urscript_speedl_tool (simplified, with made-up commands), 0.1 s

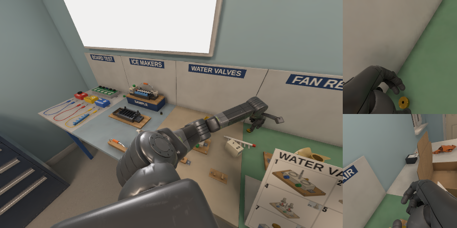R 550 246 147, 27 57 77, 94 0 -33, 19, tips 17 23 106, 17 71 108, 6 43 74, -10 40 66, -21 39 59. L 482 519 496, 0 100 1, -84 1 -54, 35, tips 15 -22 125, 24 -72 126, 6 -72 125, -10 -40 66, -21 -39 59. Base. Head 72 38. Camera 579, -2 62 78, 100 4 0

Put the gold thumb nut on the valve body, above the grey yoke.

right: speedl(in_tool([0.000, 0.000, 0.000, 0.00, 0.00, 0.00]), a=5)
right: rq_move(203)
right: set_thumb([0.000, 0.000, 0.000])
right: set_index([0.000, 0.000, 0.000])
right: set_middle([0.000, 0.000, 0.000])
right: set_ring([0.000, 0.000, 0.000])
right: set_little([0.000, 0.000, 0.000])
left: speedl(in_tool([-0.040, -0.043, 0.071, -0.03, 0.04, 0.00]), a=5)
left: rq_move(161)
left: set_thumb([0.000, 0.000, 0.000])
left: set_index([0.000, 0.000, 0.000])
left: set_middle([0.000, 0.000, 0.000])
left: set_ring([0.000, 0.000, 0.000])
left: set_little([0.000, 0.000, 0.000])
set_base([0.000, 0.000, 0.00])
set_head([0.00, 0.00])
